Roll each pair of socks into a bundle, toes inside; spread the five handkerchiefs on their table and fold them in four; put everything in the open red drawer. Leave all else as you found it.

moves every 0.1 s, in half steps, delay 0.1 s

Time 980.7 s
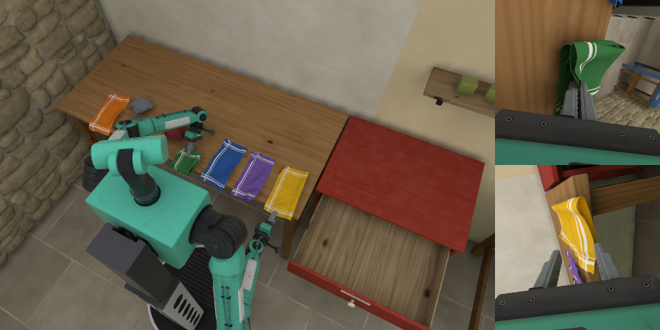C559 R521894418543531585486595472049e478848285 L410897505469574441466433434002e357823487

L500512500
L499510498
hold
hold
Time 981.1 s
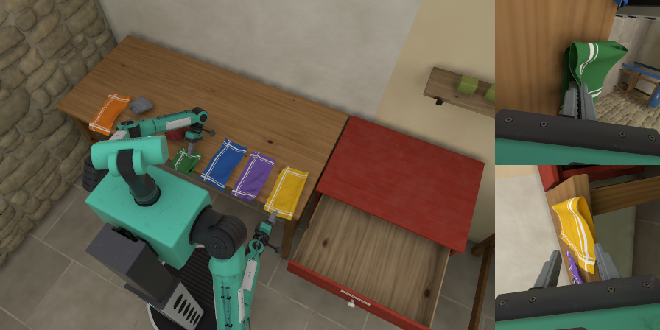C559 R521894418543531585486595472049e478848285 L410899506469574440466433434002e358824486

hold
L499506498
L500504500
L503504505
L505504511
L507504514
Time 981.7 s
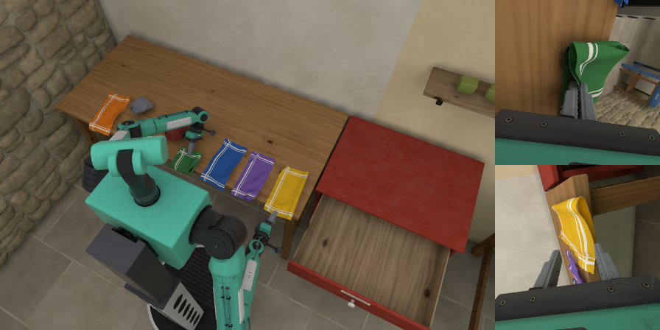C559 R521894418543531585486595472049e478848285 L411899507469574440466432435002e359824487

L507504514
L507504514
L506504512
hold
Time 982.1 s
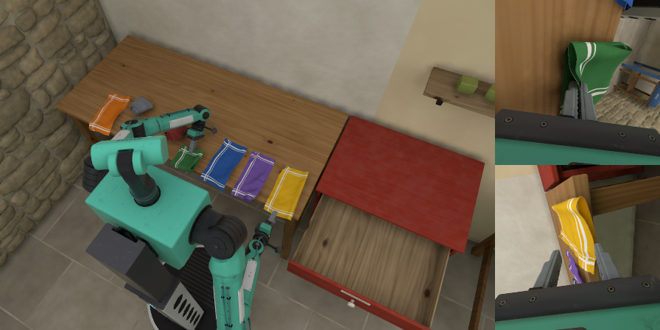C559 R521894418543531585486595472049e478848285 L412899510469574440466432435002e363823487

L499504503
hold
hold
L499504498
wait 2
L499498498
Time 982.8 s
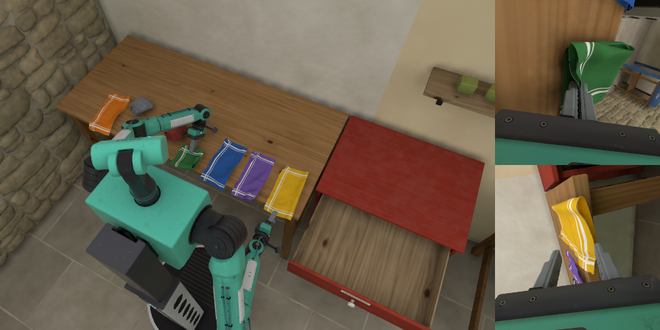C559 R521894418543531585486595472049e478848285 L413899510469574440466433435002e364823487

L499492498502500499510
L497490499502500499505
L498492496
L498494496500500500503
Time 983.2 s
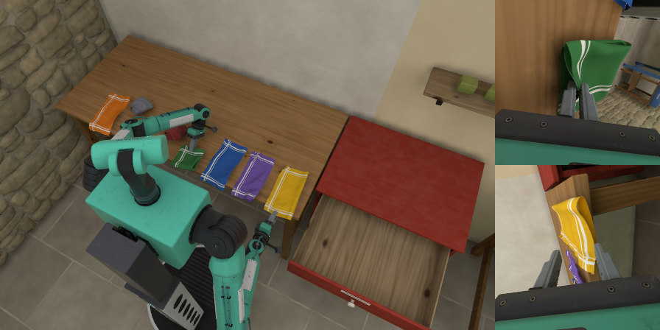C559 R521894418543531585486595472049e478848285 L413898511469574441466433434006e363823488

L498494496500500500509
L498492496
hold
L505496504
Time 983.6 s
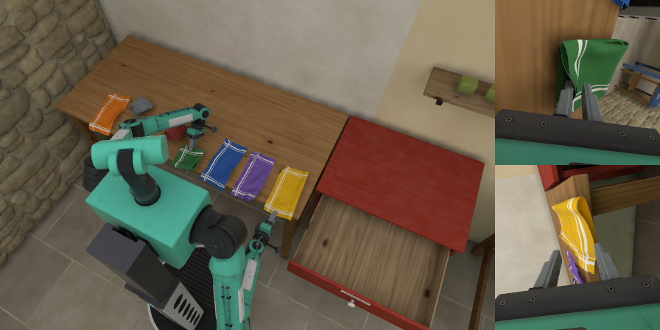C559 R521894418543531585486595472049e478848285 L412897510469574441466433434014e362823488

L509498513
L512498519
L510498520
L510498520
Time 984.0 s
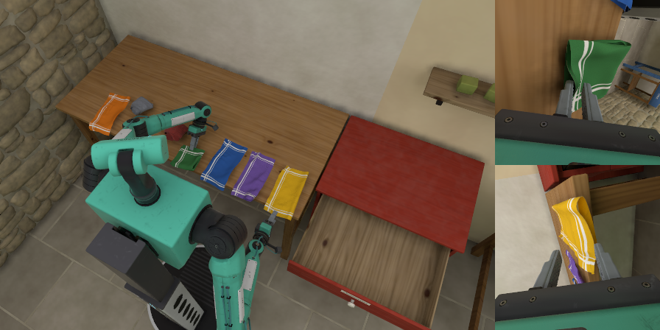C559 R521894418543531585486595472049e478848285 L414897513469574441466433434014e366822488

L510500520
L510500520
L509496518500500500509
L505476509
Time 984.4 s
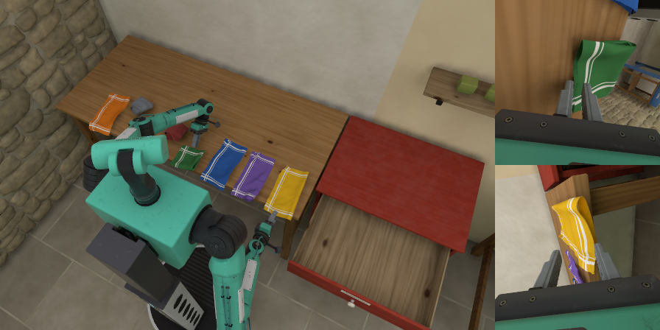C559 R521894418543531585486595472049e478848285 L416897518469574440466433434014e373821489

L499458498502500499511e478480514
L495450496e466472517
L495452494500500500500e475472517
L497470495e489482510
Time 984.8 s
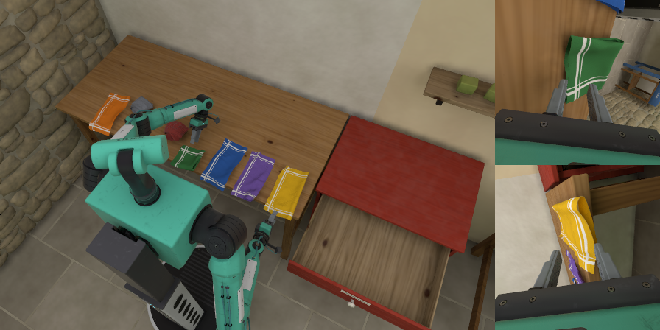C559 R521894418543531585486595472049e477848285 L417888519469575441466434434030e370816491

hold
L501498497
hold
L500496496502500499503
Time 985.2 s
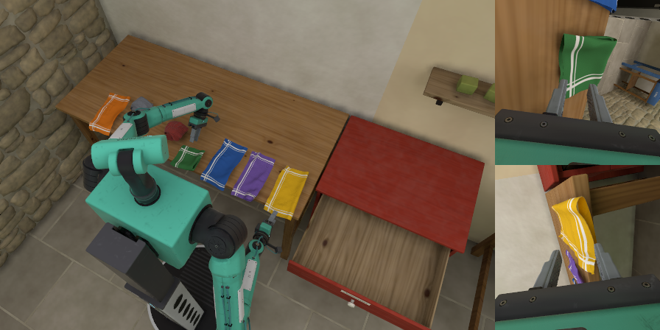C559 R521894418543531585486595472049e477848285 L417886518469574441466433434030e368814492

L504492482512500494500
L510488468525500487500
L509486461530500485500
L511484461530500485504
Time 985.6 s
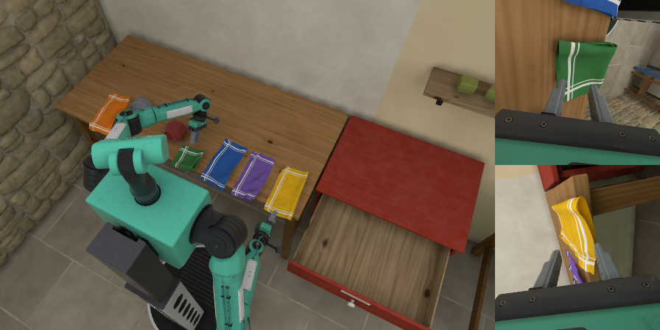C559 R521894418543531585486595472049e477848285 L418885514474583451462444426033e360814492

L514488461528498484500
L516490460528498484503
L513492460528500485500
L512492458530500485500
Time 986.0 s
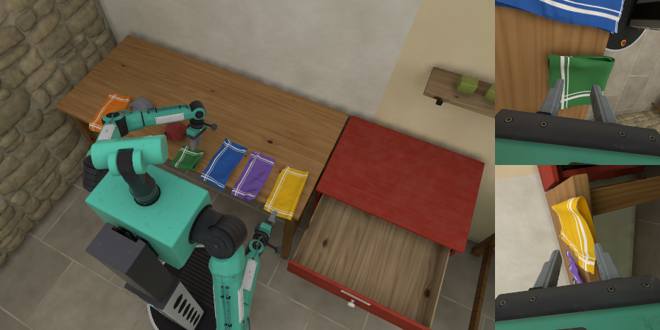C559 R521894418543531585486595472049e477848285 L421882506485594471457467416040e346814490

L512494458530500485500
L513496455528500484505e466498490
L514496457528500484500
L514498457530500485500
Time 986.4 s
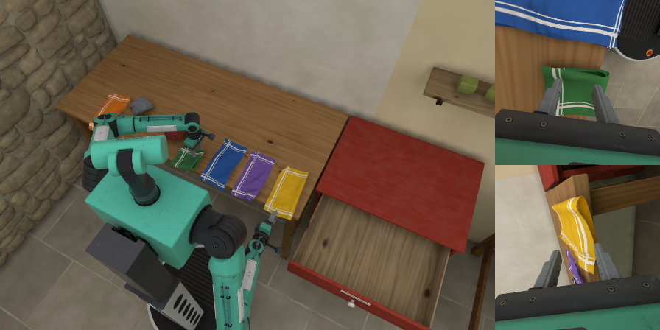C559 R521894418543531585486595472049e477848285 L424881497496600493454492411045e337814488

L513500451530500485500
L514500448532498484504
L513504442532498484500
L515506436531500482500
